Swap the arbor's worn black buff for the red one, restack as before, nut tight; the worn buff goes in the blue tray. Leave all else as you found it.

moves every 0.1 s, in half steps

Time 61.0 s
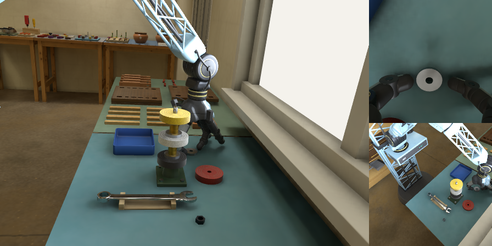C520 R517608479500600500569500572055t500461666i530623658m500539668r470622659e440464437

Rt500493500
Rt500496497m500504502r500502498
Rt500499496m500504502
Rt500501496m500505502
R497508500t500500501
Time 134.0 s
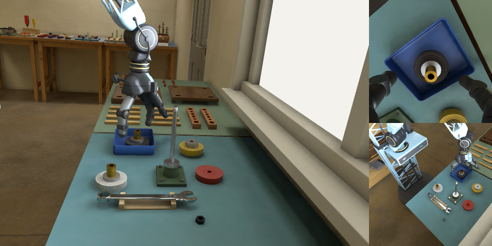C520 R471592484500600500550501587105t500430676i530625657m500559678r470623658e406435446

Rt500509500m500489500
Rt500509500m500489496
Rt500509500m500489492
Rt500509500m500495496
Rt500509500m500497495
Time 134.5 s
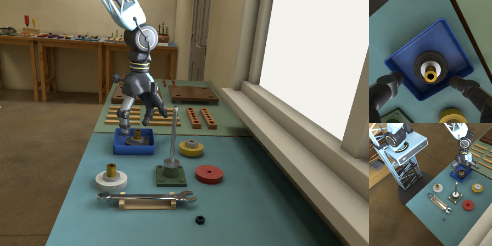C520 R471591484500600500550500587077t500442676i530625657m500542672r470623658e406435446

Rt500509500
R499502499t500510495m500496493
R499508499t500511490m500495492
R500514500t500512485m500495492
R500516500t500509490m500498499r500501499
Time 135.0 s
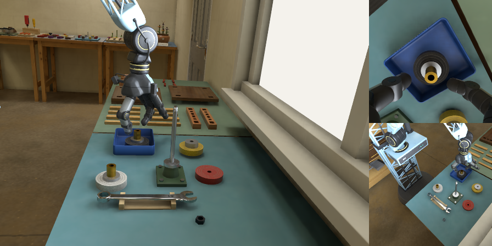C520 R471593484500600500550500587056t500458668i530625657m500536663r470623658e407435447

R500516500t500504500i500497503m500495498r500499500
R501516499t500498501i500501500m500499498r500501498
R501516499t500500497
R500514500t500501494i500501499
R499514499t500501500i500499500m500498499r500505496
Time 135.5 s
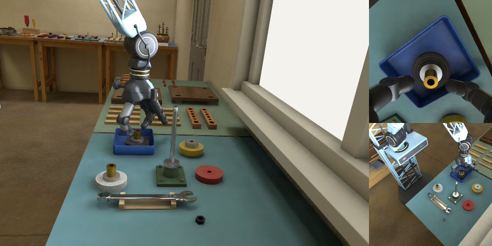C520 R471597484499600500550501587048t500463661i530624657m500534661r470619662e409437448

R500514500t500498501i500500499m500501500r500505495
R500516500t500500499i500502498
R500516500t500500498r500505496
R500514500t500501497r500503497
R500514500i500505496r500503497
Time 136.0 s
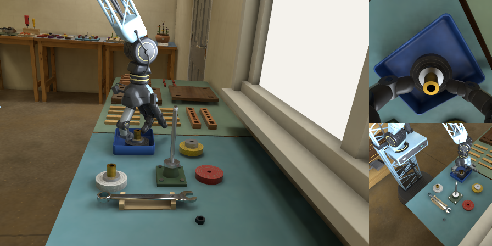C520 R471601484499600500550501587049t500463660i530622660m500535661r470621660e412439449

R500514500r500505496
R500516500i500502498r500503497
R500512500
Rr500505496
Rr500505496
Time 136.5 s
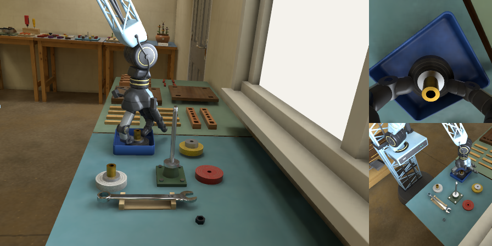C520 R471604484499600500550501587049t500463658i530625657m500535661r470619662e414441450

R500500500
hold
Rt500501500m500499500
Rt500504500m500495500
Rt500508500m500492500
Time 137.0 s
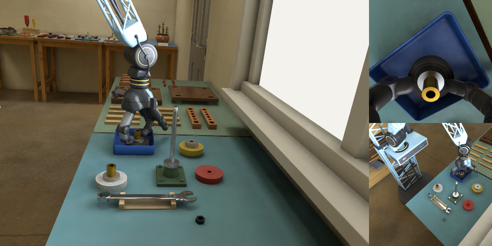C520 R471604484500600500550500587045t500465658i530625657m500533661r470624657e414441450

Rt500511500m500489500
Rt500507500m500493500
Rt500500499m500499499
Rt500503497i500498502m500494496r500499501
Ri500495505r500497503
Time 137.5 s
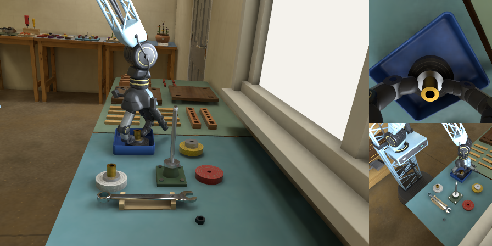C520 R471604484500600500550500587036t500469658i530624658m500528660r470624657e414441450

Ri500494505m500494498r500496504
Ri500496504r500495504
Rt500505498i500498502m500494498r500495504
Ri500499500m500493498r500497503
R500498500
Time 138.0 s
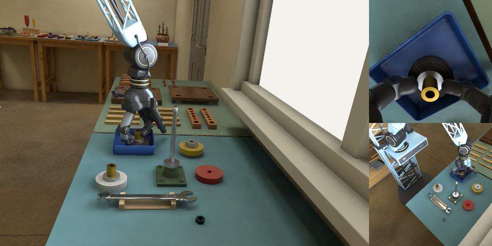C520 R471604484500600500550500587036t500469658i530616665m500528660r470615665e414441450

R500496500t500506498i500498502m500491497r500499500
R500494500i500500499m500490497r500498501
R500486500t500507497i500501499m500489496r500495503
R500476500t500508497i500498501r500492505
R500466500t500509497i500492505m500487495r500492505
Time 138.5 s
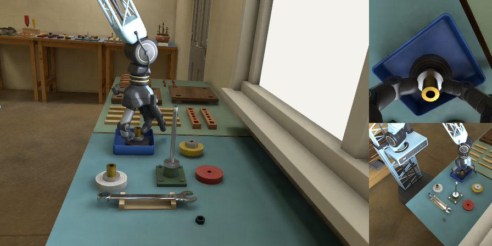C520 R471600484500600500550500587035t500469658i530612667m500527661r470609668e412440449

R500456497t500509496m500487494r500492505
R503442497t500510496i500492505m500486494r500492505
R504428496i500493504m500485493r500492504
R509416495500502500500i500493504r500494503
R512410489
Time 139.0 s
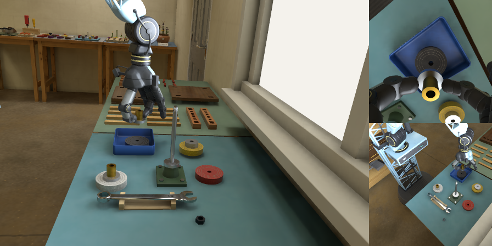C520 R472584483500600500551500586035t500469659i530601674m500528661r470599674e403433444

R519408485i500496502r500496502
R525410480
R534416475
R540422470500502500500i500498501
R549430464
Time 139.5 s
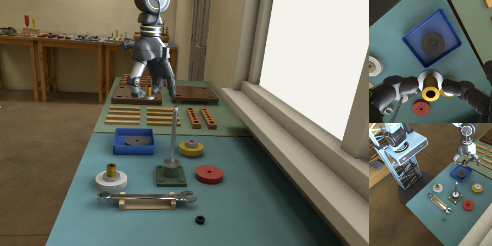C520 R480562477500600500551500586035t500469659i530597676m500528661r470595676e395427437

R555436459
R561448454500502500500
R567458448
R572468446499502501500
R574476445500502500500
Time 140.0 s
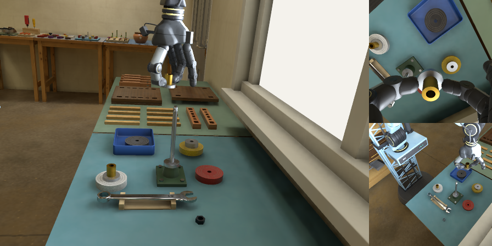C520 R496551465500600500552500585035t500469659i530597676m500528661r470595676e398428433

R574488445500504500500
R573498443
R574512445
R572524446499502499500
R567538448
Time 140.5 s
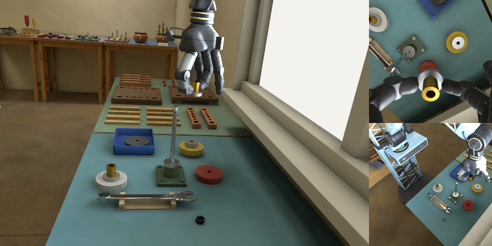C520 R515553451499600500554500584035t500469659i530597676m500528661r470595676e411435430

R558552454499502499500
R539566460500502500500
R522574467
R504574475500502497500
R498572480e521516503
